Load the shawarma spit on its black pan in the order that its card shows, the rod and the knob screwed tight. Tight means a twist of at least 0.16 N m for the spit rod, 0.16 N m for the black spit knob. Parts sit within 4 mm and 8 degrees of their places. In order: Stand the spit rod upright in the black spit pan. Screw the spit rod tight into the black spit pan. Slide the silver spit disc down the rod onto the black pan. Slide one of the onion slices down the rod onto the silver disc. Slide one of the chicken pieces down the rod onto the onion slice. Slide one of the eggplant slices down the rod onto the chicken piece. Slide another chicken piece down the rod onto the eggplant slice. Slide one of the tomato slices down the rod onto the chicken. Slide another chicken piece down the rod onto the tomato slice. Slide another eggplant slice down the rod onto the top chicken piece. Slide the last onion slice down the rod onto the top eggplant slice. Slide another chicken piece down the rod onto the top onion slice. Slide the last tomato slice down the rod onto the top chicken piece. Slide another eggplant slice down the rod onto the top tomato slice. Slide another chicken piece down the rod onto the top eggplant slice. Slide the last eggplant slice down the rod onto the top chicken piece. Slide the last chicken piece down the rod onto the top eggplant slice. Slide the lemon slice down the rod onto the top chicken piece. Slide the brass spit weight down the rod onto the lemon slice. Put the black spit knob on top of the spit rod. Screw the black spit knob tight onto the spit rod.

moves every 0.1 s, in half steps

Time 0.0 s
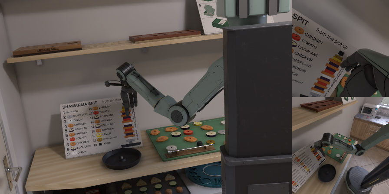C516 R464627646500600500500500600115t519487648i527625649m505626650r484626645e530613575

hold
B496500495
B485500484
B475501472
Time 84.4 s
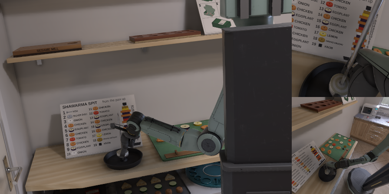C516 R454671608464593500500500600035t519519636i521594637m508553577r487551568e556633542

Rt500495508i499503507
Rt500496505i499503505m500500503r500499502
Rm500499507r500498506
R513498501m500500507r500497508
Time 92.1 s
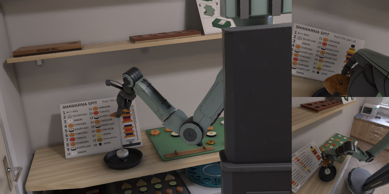C516 R455621608464593500499500600033t521521634i521591635m508554577r487551568e539624549

R496514500
R501530502
R503556501
R502576499
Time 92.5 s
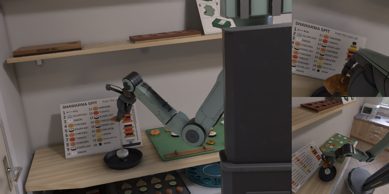C516 R454628608465593500499500600032t521521634i521592635m508554577r487551568e542626548

R502588499
R500592500
R500596500
R502596499
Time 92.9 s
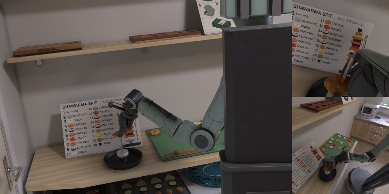C516 R454646608465594500499500600032t521521634i521592635m508554577r487551568e550631544

R502592499
R500582500
R500562500
R500538500t500503500
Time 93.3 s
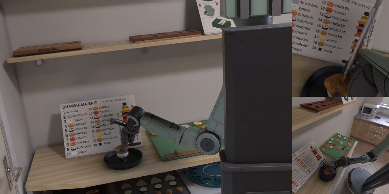C516 R455666608465594500499500600032t521521634i521592635m508554577r487551568e555633542

Rt500501500i500499500
R502498499t500500501i500500501
R500494500t500499502i500501502
R500494500t499500501i500501502
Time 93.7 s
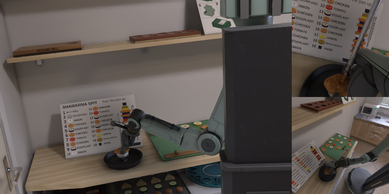C516 R455668608464593500499500600034t521520635i521593636m508554577r487551568e556633542

Rt498499503i499501503
Rt499497506i499503506
Rt500494509i500502507m500499504r500499503
Ri499504506m500500507r500499506
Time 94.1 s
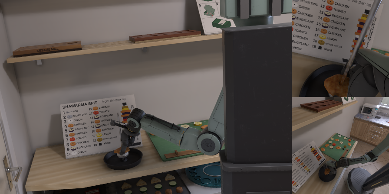C516 R455668608464593500499500600039t519516641i520596643m508553578r487551569e556633542

Ri500503503m500499509r500497508
R511498500t500498501m500500507r500499507
R528496499t500500499i500500499m500500506r500499506
R554492510t500503495i500498497
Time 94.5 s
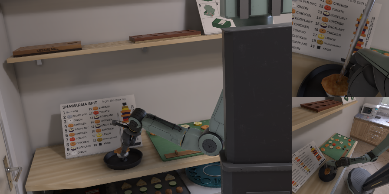C516 R457668608464593500499500600043t520513645i520599646m508553588r487549578e558634541

R581490523t500505497i500496500m500500501r500500501
R588492542t500502496i500499497r500500501
R586494562t500501500i500498499r499500500
R580496575t500498499i500502499r500500501
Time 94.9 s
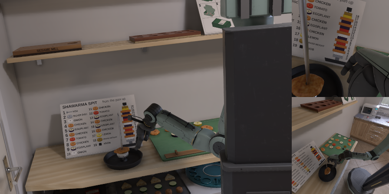C516 R476665617464593500499500600038t520517641i520596643m508553589r487548580e569637540

R577500579i500501499m500500501
R576500579500502500500t500499498i500500498
R577498579t500500499
R577498579
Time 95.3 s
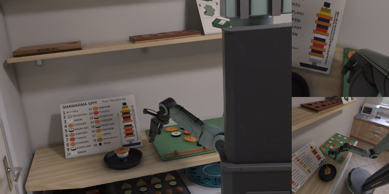C516 R493665635464593499500501600039t520516639i520596641m508553590r487548580e573637544

R576498579
R576498579
R577498579
R577498579
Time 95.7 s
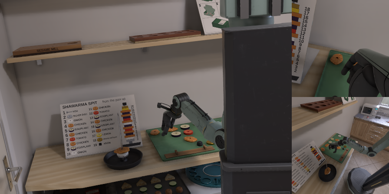C516 R510665653464593499500501600039t520516640i520596641m508553590r487548580e576636551

R577498579
R574504576
R571512573
R556514557
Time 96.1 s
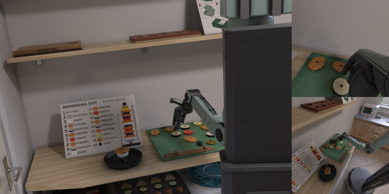C516 R527666670464593499500501600039t520516640i520596641m508553590r487548580e578633560

R536512535
R517510515
R504504505
hold
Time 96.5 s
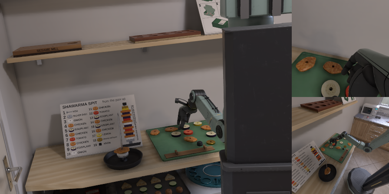C516 R532668675464593499500501600039t520516640i520596641m508553590r487548580e579632564

hold
R496512500
R489528500
R485540500
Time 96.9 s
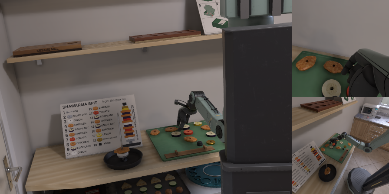C516 R530671675464593500500500600039t520516640i520596641m508553590r487548580e579632563

R480546499
R482542499
R487532501t500502497i500499497
R494520500t501505492i501496492
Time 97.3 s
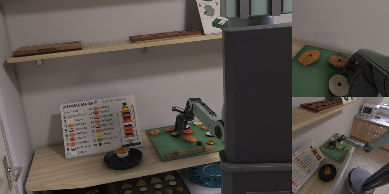C516 R527680675464593499500501600038t520517639i520595640m508553590r487548580e578632563

R497512499t502505492i502496492
R497512499t502504492i502496493
R496510502t500500502i500498502m500500499r500500499
R498504501t499502504i500496503m500499496r500500496
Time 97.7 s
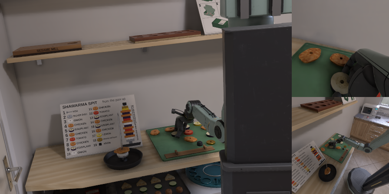C516 R526683675464593500500500600032t522521631i522592632m508553590r487548580e577632563

hold
Rt500504499i501495498m500500496r500500496
Rt499504498m500500496r500500497
R499506498m500500496r500500497
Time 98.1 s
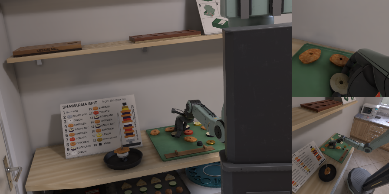C516 R526682675464593500500500600031t522521633i522590634m508552585r487548575e577632563

R502494499m500500496r500500497
R504476498i500497499m500500496r500501497
R501448493
R493430483t501503499m500501497r500501497
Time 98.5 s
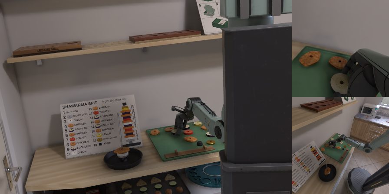C516 R526677674464593500500500600030t520522633i521590633m508552580r487549571e577633563

R473424470
R452428457
R443432450m500501499r500502499
R441434446
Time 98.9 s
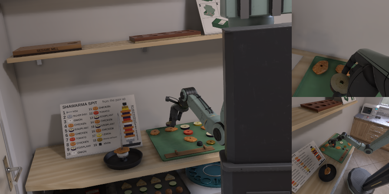C516 R518660666464593501500500600030t521522632i521590633m508553578r487550569e575633560

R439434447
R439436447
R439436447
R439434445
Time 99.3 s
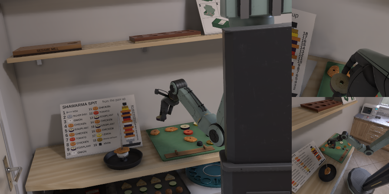C516 R505646654464593501501499600030t521522632i521590633m508554577r487552569e570633558

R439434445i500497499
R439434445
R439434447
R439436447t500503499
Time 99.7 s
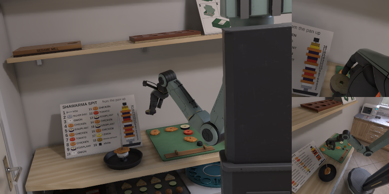C516 R492632642464593501501499600030t521522632i521589633m508554577r487552569e561631559

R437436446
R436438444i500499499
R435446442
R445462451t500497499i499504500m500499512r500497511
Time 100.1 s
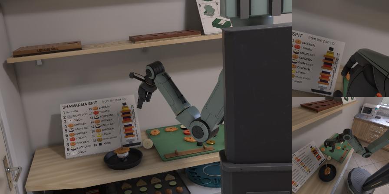C516 R478618630464593501500500600026t521525631i522587632m508554577r487552569e550626559

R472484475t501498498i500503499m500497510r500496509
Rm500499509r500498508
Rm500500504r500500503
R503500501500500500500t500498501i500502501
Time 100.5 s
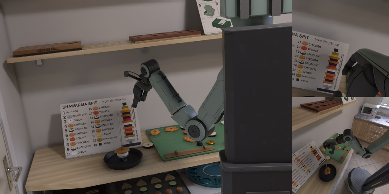C516 R474616626464593500500500600028t522524629i522589631m508552588r487548578e547625559

R501508502t496495508i498505507
R503520503t496494509i498504508
R511544511500498500500i499503507
R517568521i499502504
